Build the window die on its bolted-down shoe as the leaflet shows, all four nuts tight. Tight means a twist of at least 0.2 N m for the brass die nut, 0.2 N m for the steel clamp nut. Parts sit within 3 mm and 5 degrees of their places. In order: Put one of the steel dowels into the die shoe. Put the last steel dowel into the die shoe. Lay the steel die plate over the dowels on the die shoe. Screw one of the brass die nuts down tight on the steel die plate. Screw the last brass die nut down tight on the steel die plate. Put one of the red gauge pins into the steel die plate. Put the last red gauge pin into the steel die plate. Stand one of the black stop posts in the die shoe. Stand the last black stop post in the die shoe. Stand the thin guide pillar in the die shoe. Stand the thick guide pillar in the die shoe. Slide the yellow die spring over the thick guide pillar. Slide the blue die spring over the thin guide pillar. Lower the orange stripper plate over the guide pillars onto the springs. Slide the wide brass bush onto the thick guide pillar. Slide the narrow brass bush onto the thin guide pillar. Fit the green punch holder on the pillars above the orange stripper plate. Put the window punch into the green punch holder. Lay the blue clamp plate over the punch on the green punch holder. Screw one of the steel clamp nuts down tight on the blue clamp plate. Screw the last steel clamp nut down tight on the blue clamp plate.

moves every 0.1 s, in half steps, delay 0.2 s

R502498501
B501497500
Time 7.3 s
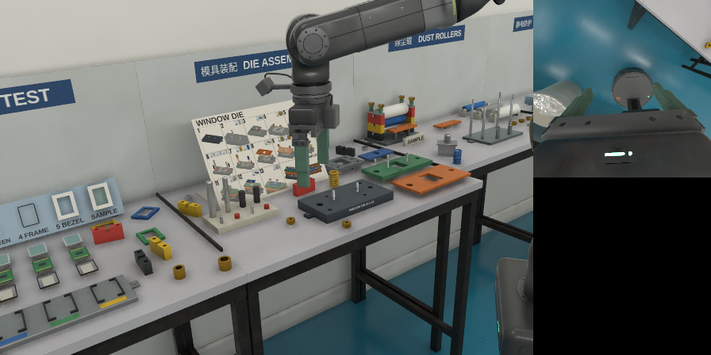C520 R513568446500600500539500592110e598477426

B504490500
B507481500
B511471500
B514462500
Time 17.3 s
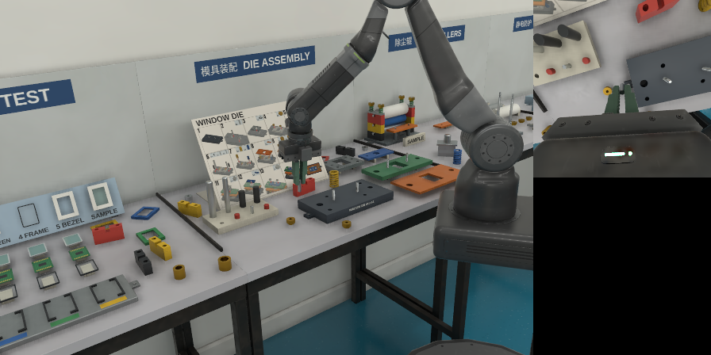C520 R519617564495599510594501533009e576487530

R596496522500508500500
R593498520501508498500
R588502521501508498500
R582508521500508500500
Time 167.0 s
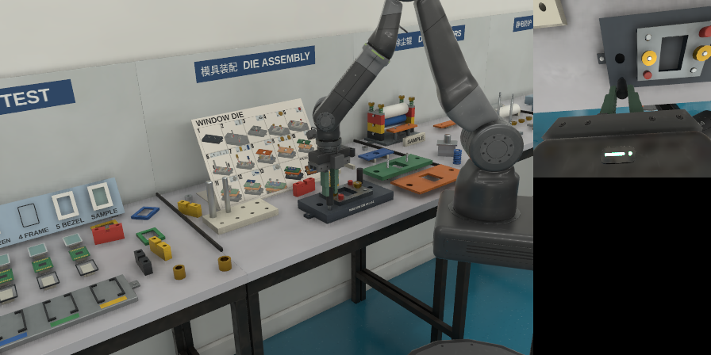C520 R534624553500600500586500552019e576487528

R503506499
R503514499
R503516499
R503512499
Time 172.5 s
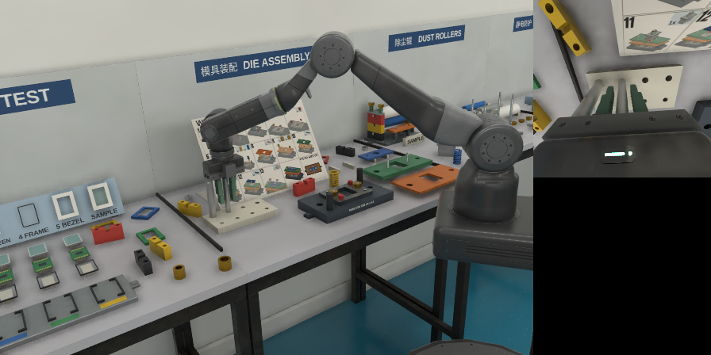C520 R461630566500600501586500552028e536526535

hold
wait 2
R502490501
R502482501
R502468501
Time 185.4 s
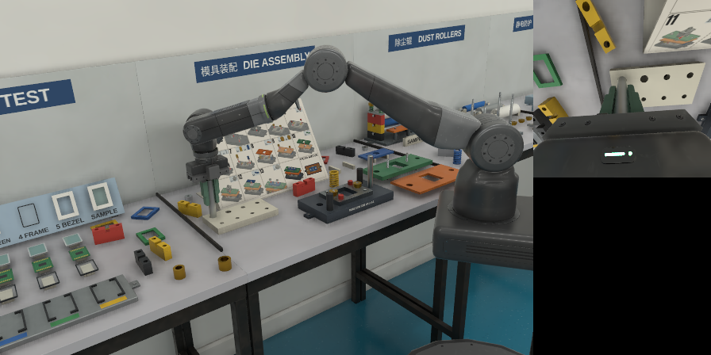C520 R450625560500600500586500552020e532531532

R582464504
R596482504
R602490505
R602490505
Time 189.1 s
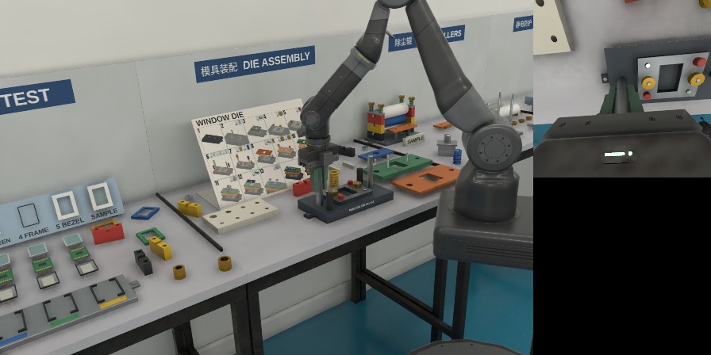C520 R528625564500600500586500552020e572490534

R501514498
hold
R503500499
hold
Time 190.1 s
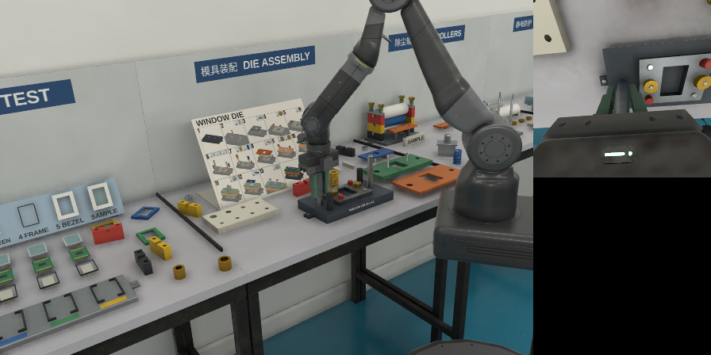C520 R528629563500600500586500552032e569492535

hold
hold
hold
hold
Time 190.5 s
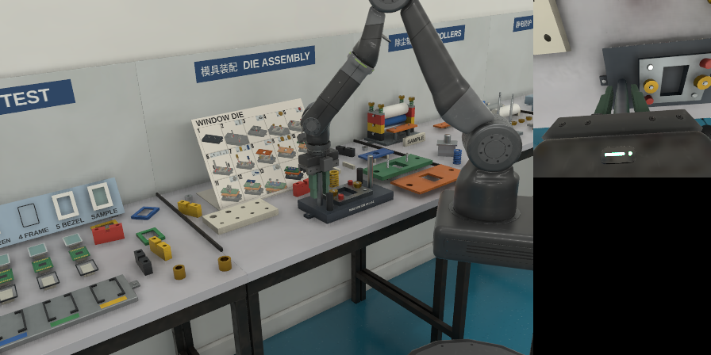C520 R528629563500600500586500552032e569492535

hold
hold
hold
hold
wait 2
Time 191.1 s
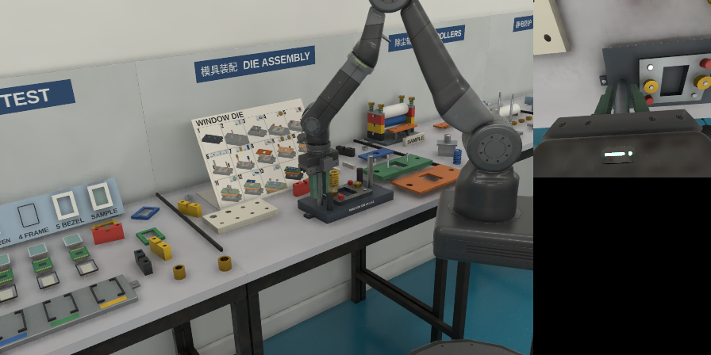C520 R528629563500600500586500552032e569492535

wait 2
R502454501
R502410501
R503392499
R501396503500500500503
R508410520
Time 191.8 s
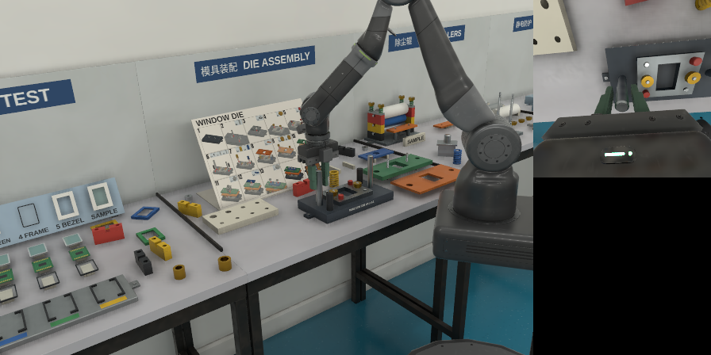C520 R528616564499600500586500552032e581485531

R519432543499500497506
R526478569
R531520585500500500505
R532540590
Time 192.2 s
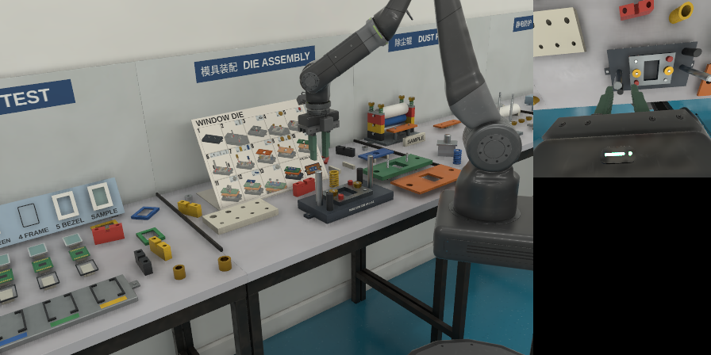C520 R531599570500600500585500552038e590481533

R532542590502500501504
R534542589
R534542589500500500504
R532542588
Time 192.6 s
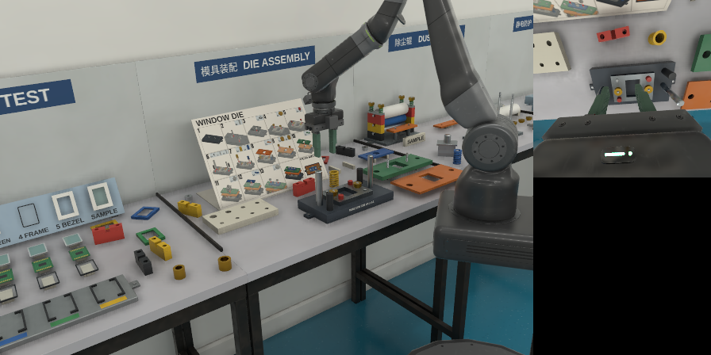C520 R538608590500600500585500552046e585486544

R532542584
R526548569
R520552550
R511546527
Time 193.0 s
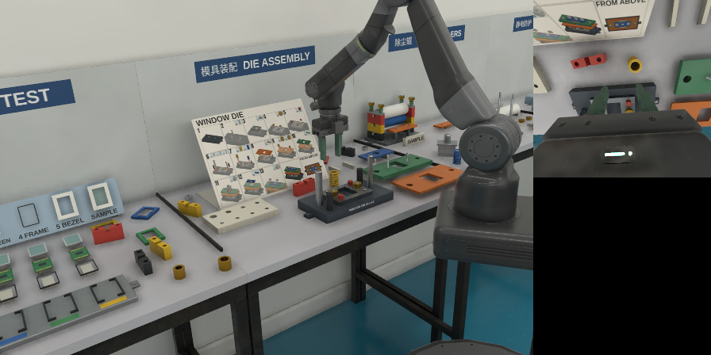C520 R544617609500600499585501552050e581493558

R506532508502500501503
R502514501
hold
R501498498
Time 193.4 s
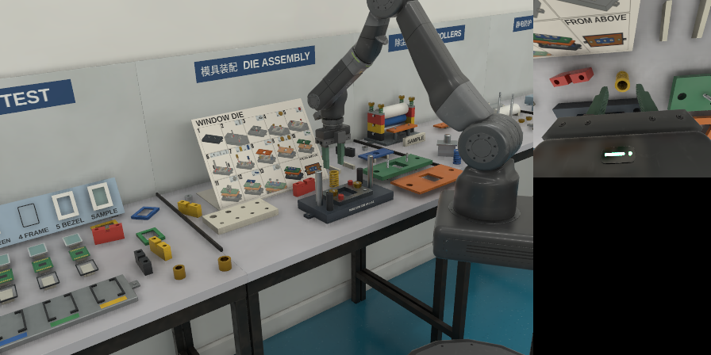C520 R546627615500600499585500552050e578497564

hold
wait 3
R501498496
hold
hold
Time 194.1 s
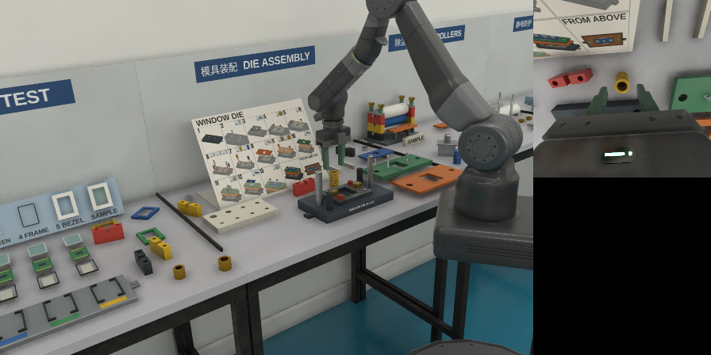C520 R546627615500600500585500552053e578497564

hold
R501518496
R501536496
R501538496
R503530497
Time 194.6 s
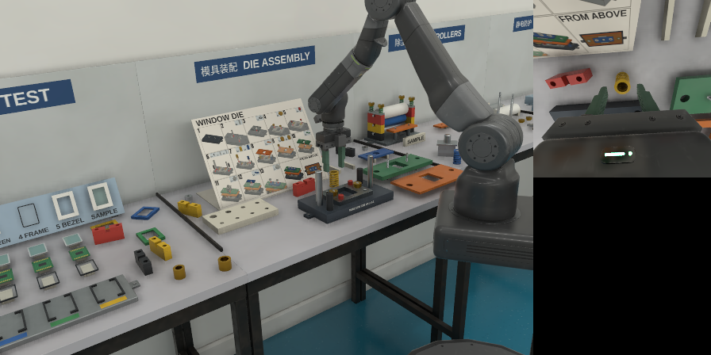C520 R546631614500600500585500552053e576499565

R503516499
hold
hold
R501498498500500500460
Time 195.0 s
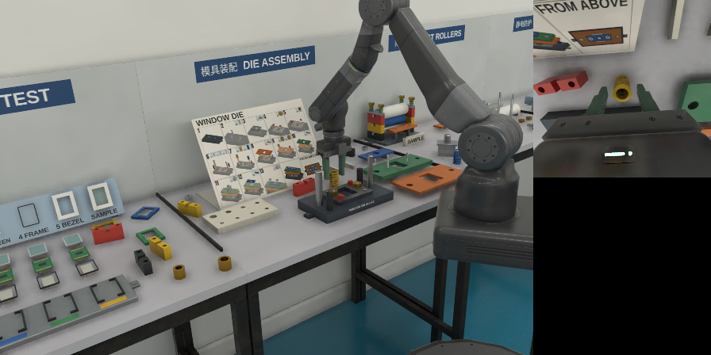C520 R547635614500600500585500552053e574501567

R501498498500500500460
R501500498500500500460
hold
R501498498
R501498498500500500466
hold
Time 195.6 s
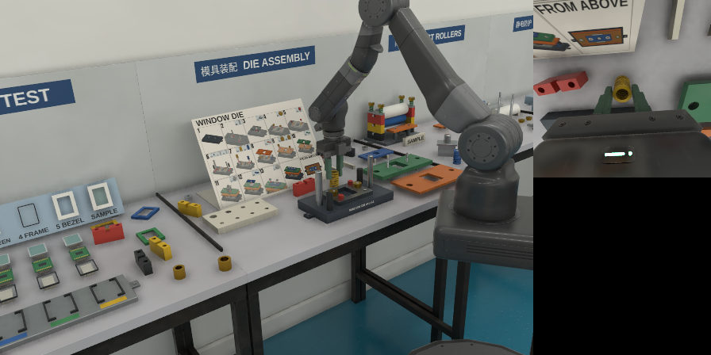C520 R546635614500600500585500552031e574501567

hold
R496460482
R488424462
R482418445
R479428435
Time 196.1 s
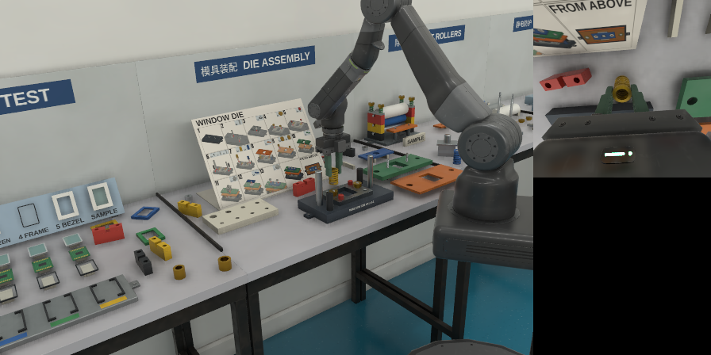C520 R545627611500600500585500552031e577496561

R477434428
R476438425
R474442425
R474444425
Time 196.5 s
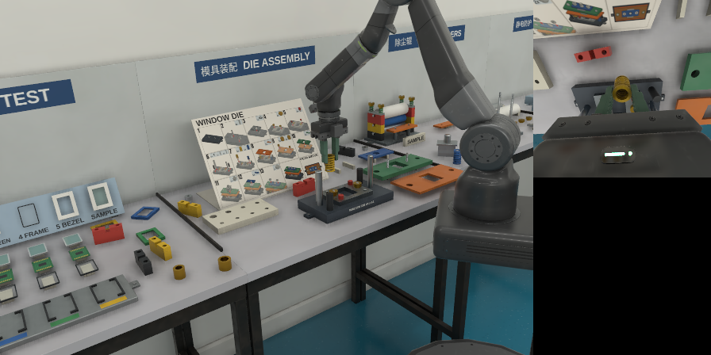C520 R540612595500600500585500552031e583487547

R476448424
R477452426
R477456428
R476464430
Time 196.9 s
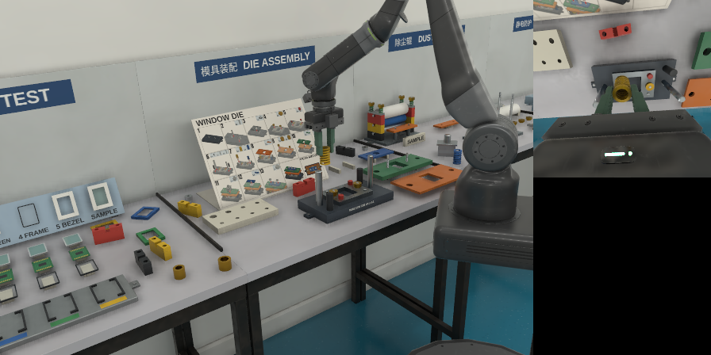C520 R534601579500600500585500552031e590482536

R479482435
R480500442
R487514464
R496520486
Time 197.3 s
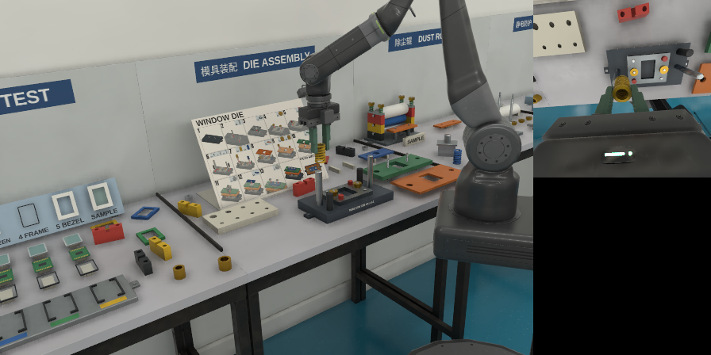C520 R529597565500600500586500552031e592480529

R501514496
R503504499
hold
hold
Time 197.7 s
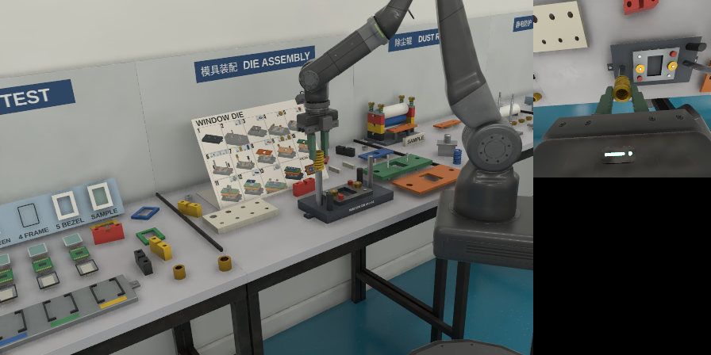C520 R528600563500600500585500552031e590481529

hold
hold
R501500503
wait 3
R503510499
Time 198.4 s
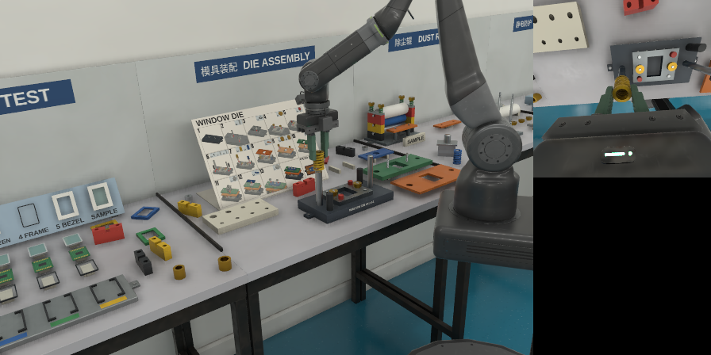C520 R528600563500600500585500552031e590481529

R503526499
R502542501
R500554500
R501560498
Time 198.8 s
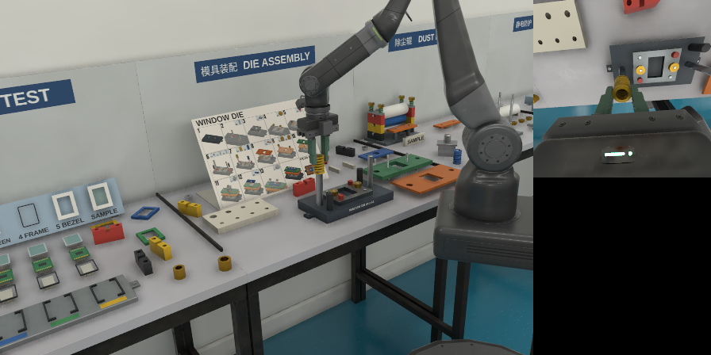C520 R528606563500600500585500552031e586482530

R503560499
R502560501
R502558501
R503550499
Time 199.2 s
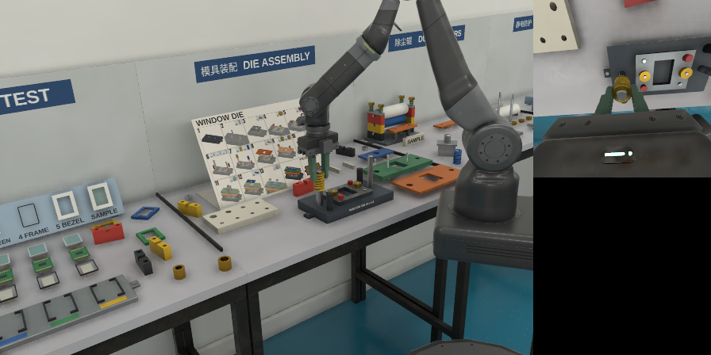C520 R528619563500600500585500552031e576487533

R503538499
R503520499
hold
hold
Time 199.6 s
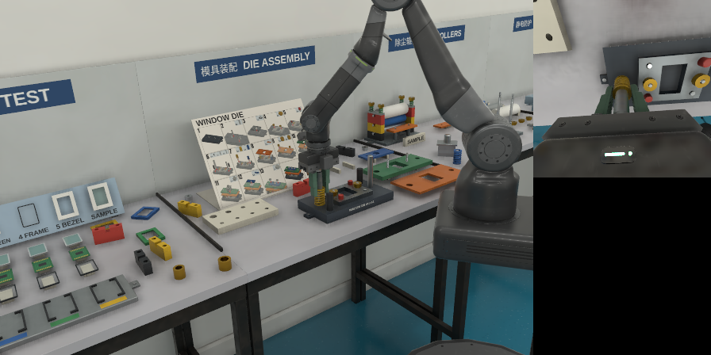C520 R528628563500600500585500552031e570492535

R503500499500500500513
hold
hold
hold
hold
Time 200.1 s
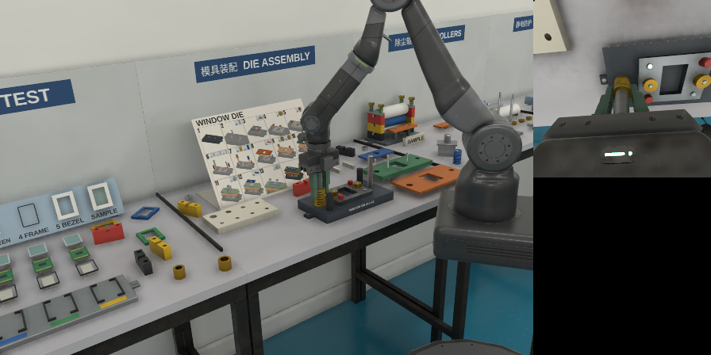C520 R529628563500600500585500552043e570492535

R500498500
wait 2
R503454499
R504408499
R511390504
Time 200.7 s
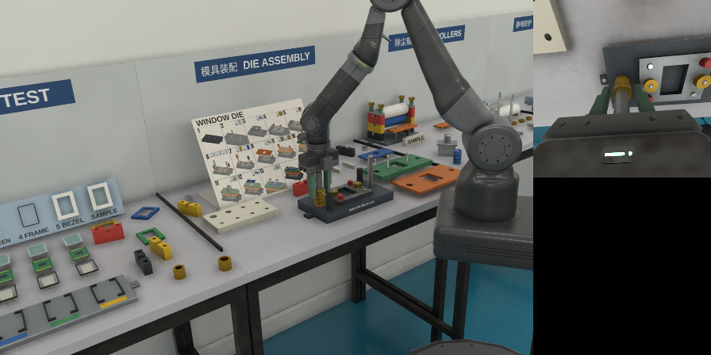C520 R528625563500600499585500552044e573490534

R519398511
R540414525
R562434539
R580464550
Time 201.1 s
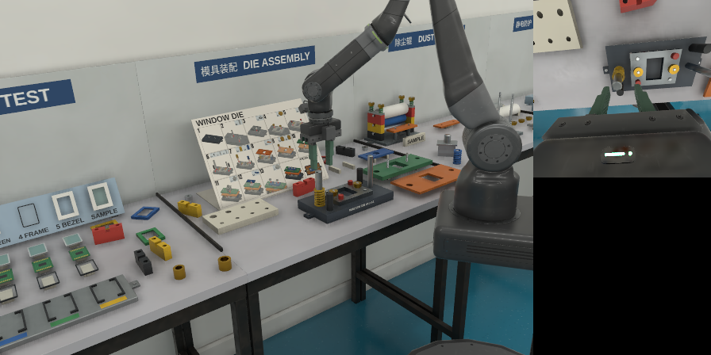C520 R533603566500600500585500552044e591481530

R587490552
R589506555
R591514556
R591518556
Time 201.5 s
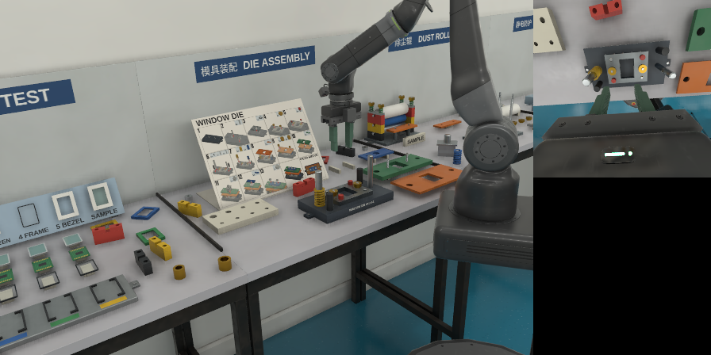C520 R551599578499600499585501552044e602478532

R591516556
R591516556
R591518556503500499503
R591518556
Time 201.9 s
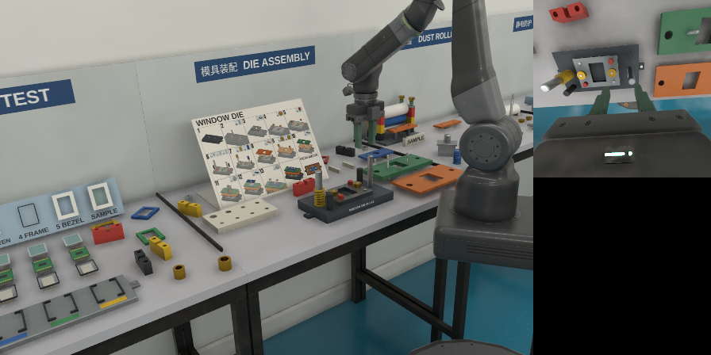C520 R571602590499600499586501552044e607477536

R591518556
R591518556
R588516557
R589516555
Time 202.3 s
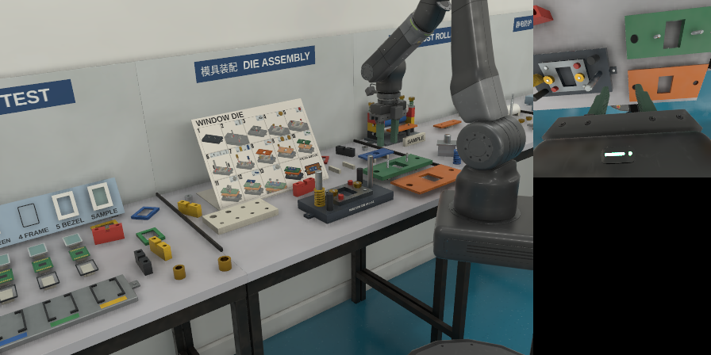C520 R591606602499600499586501552047e610478544

R591518556
R591518556
R591518556
R590516557
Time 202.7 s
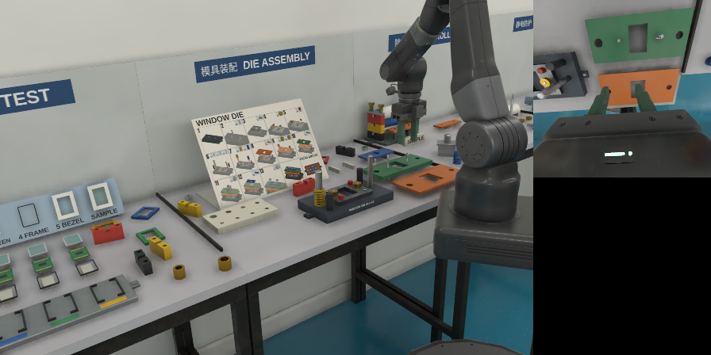C520 R611609614499600499586501552047e615481554

R590516557
R589518555
R589518555
R589516555
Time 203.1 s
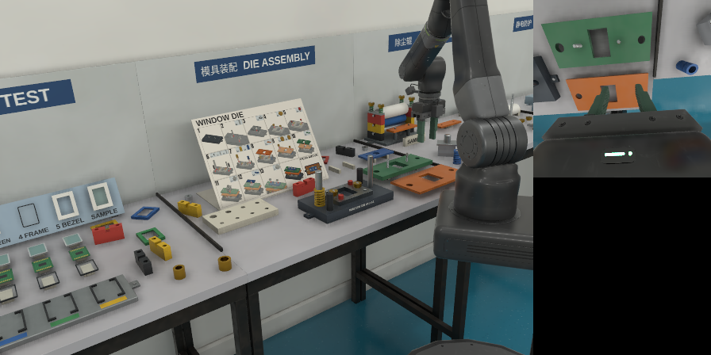C520 R630613627499600499586501552047e621485566

R587516554
R582520550
R577524546
R568530541
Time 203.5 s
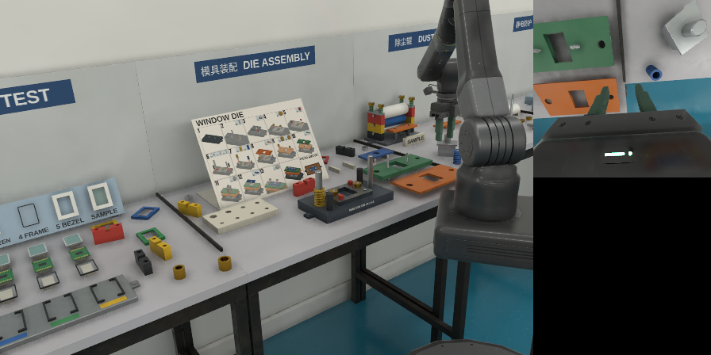C520 R649617639499600499585501552047e630492578

R554534532
R533534520
R514528509
R504514501
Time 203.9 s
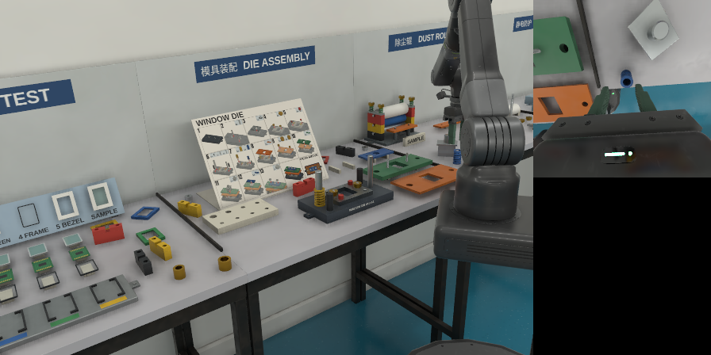C520 R662625647499600500585501552047e637499587

hold
hold
hold
R498500499
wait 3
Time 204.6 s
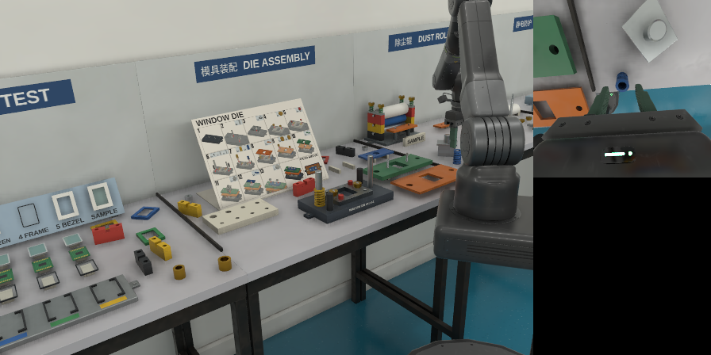C520 R662627647500600500586500552047e637500588

hold
hold
R497498497
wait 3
R501518498
R501536498
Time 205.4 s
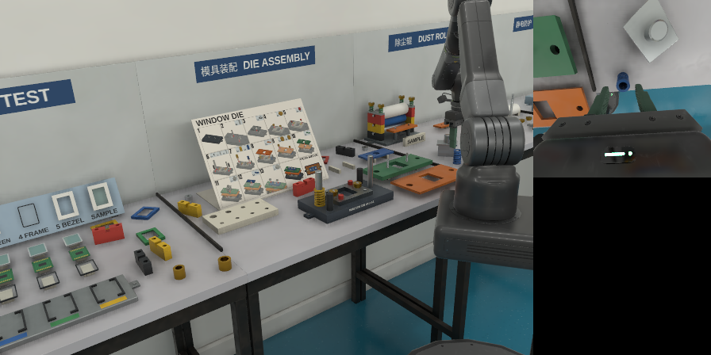C520 R662627647500600500586500552047e637500588

R500540500
R498530499
R499518497
hold
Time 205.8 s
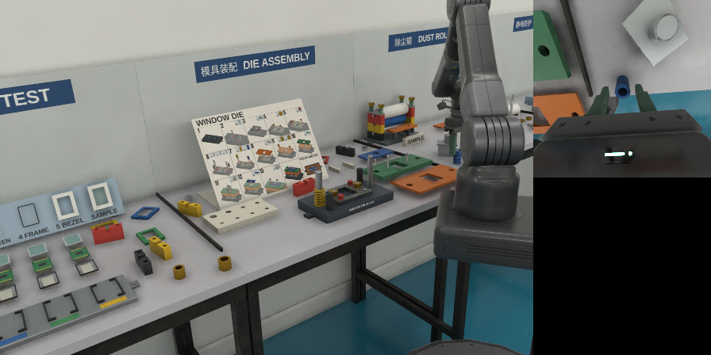C520 R662634647500600500586500552047e638504593

hold
R499498497501500498460
R498498499501500498460
R498498499500500500460
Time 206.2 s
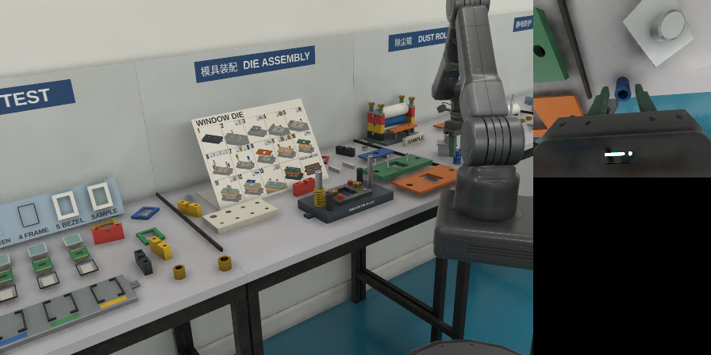C520 R662635647500600500586500552047e638504593

hold
R501500498500500500460
R501498498500500500490
R501498498500500500490
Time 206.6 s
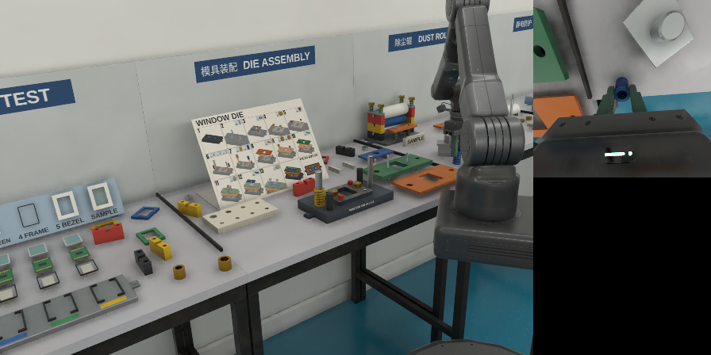C520 R662635647500600500586500552026e638504593

R498498499500500500490
hold
R499500497
hold
hold
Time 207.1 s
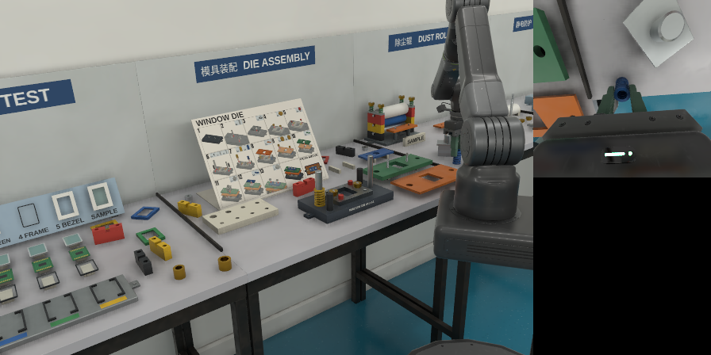C520 R662635647500600500585500552026e638504593

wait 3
R484460490
R469422480
R448418467
R434436458
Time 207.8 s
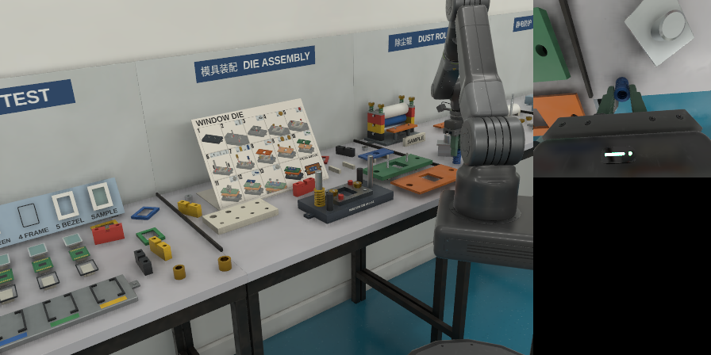C520 R660629646500600500586500552026e635499587

R426448452
R421458448
R417466447
R417468447
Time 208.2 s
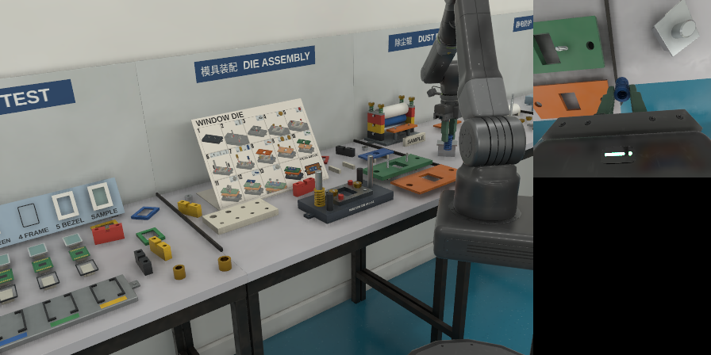C520 R645616636500600500586500552026e627489573

R417470447
R415474446
R415474446
R416474445
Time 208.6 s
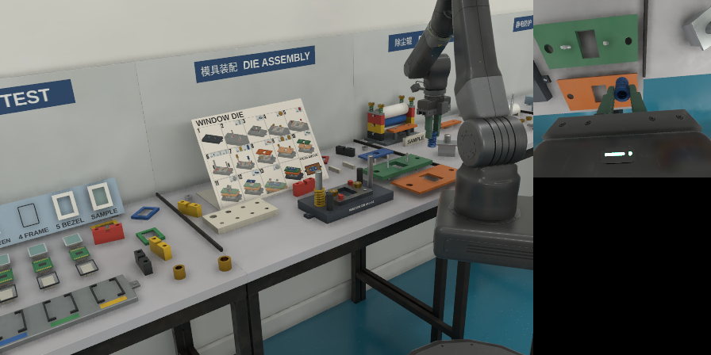C520 R627609625501600500586499552026e619482560

R416474445
R415474446
R417474447
R417474447
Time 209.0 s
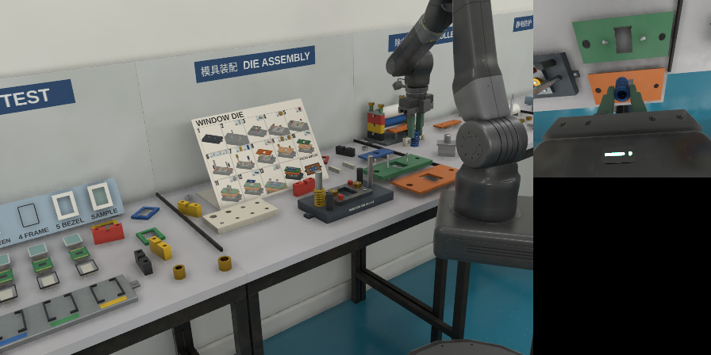C520 R608604613501600500586499552026e615478547

R419476448
R422480451
R426484452
R429488456
